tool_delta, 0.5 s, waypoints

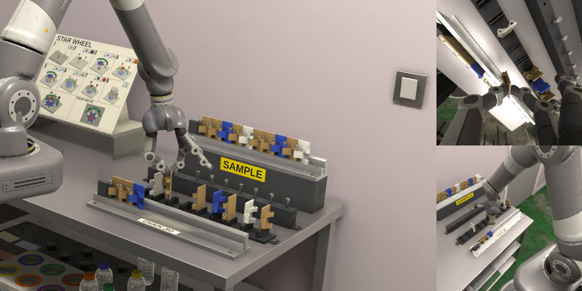R -82 627 1824, 16 99 5, 94 -16 30, 0, tips 0 -11 175, 30 99 174, 0 9 177, -30 100 175. Base. Camera 775, 2 29 96, 100 -8 0

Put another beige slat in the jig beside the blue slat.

R480462497501511430500t500521488i500495502m500466479r500507495 B500500500
